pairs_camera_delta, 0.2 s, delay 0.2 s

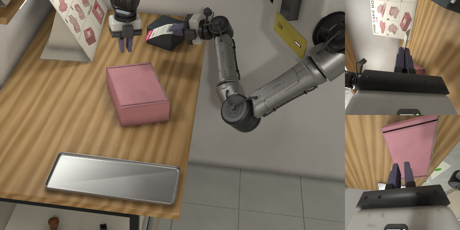R -151 -218 1818, -5 80 60, 96 -13 25, 12. L 7 -301 2001, -91 -7 40, 18 82 55, 0. Base. Camera 1123, 5 -79 -60

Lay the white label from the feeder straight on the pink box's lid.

R: position x=+0 y=+0 z=+0 | L: position x=-33 y=+56 z=-68 rotation rx=+0.7 ry=-10.8 rz=-6.0 grip=-1 | base forward=+0 left=+0 turn_left=+0.0
